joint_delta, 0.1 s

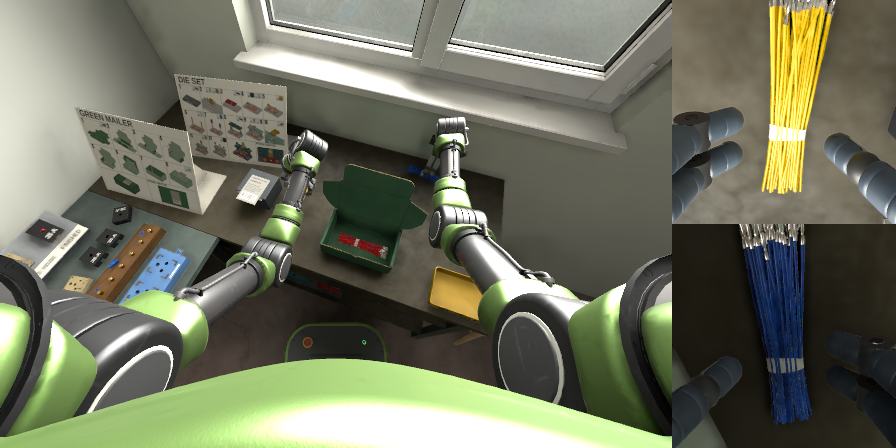R joints 11 41 53 -14 -57 -157, 745 -374 808, -2 1 -100, -86 51 2, 50, tips 0 -35 146, 12 33 147, -12 33 147. L joints -16 29 72 -39 -96 -101, 644 131 809, -1 -2 -100, 35 94 -2, 49, tips 0 34 145, 12 -32 146, -12 -33 146. Torso joints 570. Base. Head 0 62. Camera 99 -1 1557, 47 0 -88, 0 -100 0

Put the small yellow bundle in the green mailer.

R499501498499501501501t500499500i500500500m500500500 L500500494500504504501t500500500i500500500m500500500 B500500500
